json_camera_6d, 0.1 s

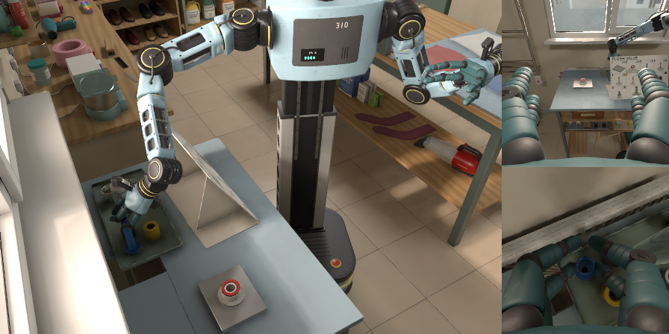R -361 141 1184, -65 59 47, -5 -65 76, 6, tips 19 -11 129, 19 11 129, -19 16 131, -19 -17 131. L 507 -212 1100, -88 38 -29, -46 -55 69, 112, tips 19 66 131, 19 -66 131, -19 -66 131, -19 66 131. Base. Camera 1015, -3 -76 -65
{"right": {"position": [-0.361, 0.141, 1.184], "rotation": [-0.755, -0.472, -0.455, -0.049, -0.652, 0.756], "gripper": 0.006, "thumb": [0.019, -0.011, 0.129], "index": [0.019, 0.011, 0.129], "middle": [-0.019, 0.016, 0.131], "ring": [-0.019, -0.017, 0.131]}, "left": {"position": [0.507, -0.212, 1.100], "rotation": [-0.101, -0.746, -0.658, -0.464, -0.549, 0.695], "gripper": 0.112, "thumb": [0.019, 0.066, 0.131], "index": [0.019, -0.066, 0.131], "middle": [-0.019, -0.066, 0.131], "ring": [-0.019, 0.066, 0.131]}, "base": [0.000, 0.000, 0.000]}

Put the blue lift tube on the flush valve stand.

{"right": {"position": [-0.358, 0.125, 1.168], "rotation": [-0.754, -0.463, -0.465, -0.066, -0.652, 0.755], "gripper": 0.000, "thumb": [0.019, -0.008, 0.128], "index": [0.019, 0.005, 0.127], "middle": [-0.019, 0.004, 0.127], "ring": [-0.019, -0.005, 0.126]}, "left": {"position": [0.507, -0.213, 1.100], "rotation": [-0.101, -0.747, -0.657, -0.464, -0.548, 0.696], "gripper": 0.112, "thumb": [0.019, 0.066, 0.131], "index": [0.019, -0.066, 0.131], "middle": [-0.019, -0.066, 0.131], "ring": [-0.019, 0.066, 0.131]}, "base": [0.000, 0.000, 0.000]}
